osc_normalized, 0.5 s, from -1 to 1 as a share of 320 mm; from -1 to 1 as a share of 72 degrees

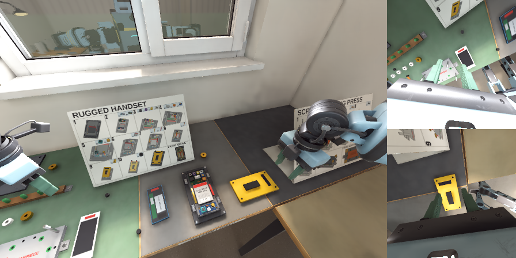R 434 -324 136, 0 0 -100, -97 -25 0, 48. L 383 375 187, 1 -1 -100, -49 -87 0, 43. Base. Head -3 41. Camera 191 -4 536, 75 -4 -66, -5 -100 0

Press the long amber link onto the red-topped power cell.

[0.000, 0.000, 0.000, 0.000, 0.000, 0.000, 0.13, -0.183, 0.414, 0.000, 0.003, 0.003, 0.186, 0.28, 0.000, 0.000, 0.000, 0.000, 0.000]
